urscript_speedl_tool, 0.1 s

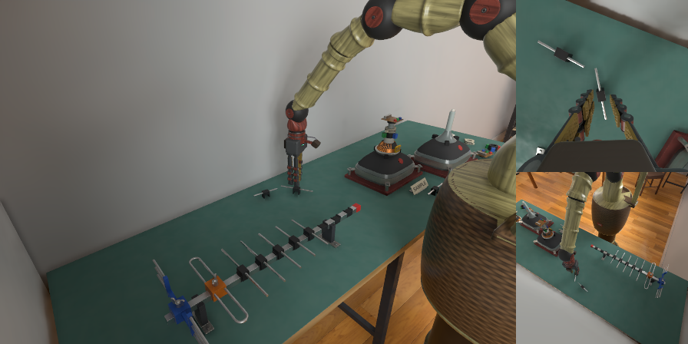R 123 602 1077, 0 100 0, 53 0 85, 34. Base. Camera 1432, -2 47 88, 100 5 0

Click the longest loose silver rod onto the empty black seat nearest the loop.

speedl(in_tool([-0.004, -0.006, 0.024, 0.00, 0.00, -0.38]), a=5)
rq_move(189)
set_base([0.000, 0.000, 0.00])
